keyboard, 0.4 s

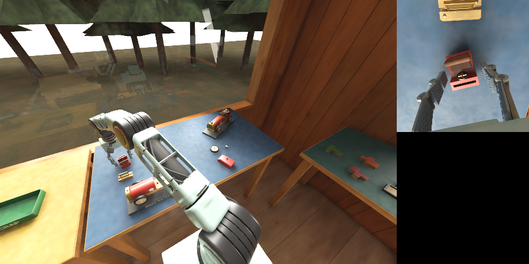R -455 645 497, 0 100 1, -77 0 -64, 74. Base. Camera 677, 0 65 76, 100 0 0

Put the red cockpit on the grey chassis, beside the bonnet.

> f4 x34
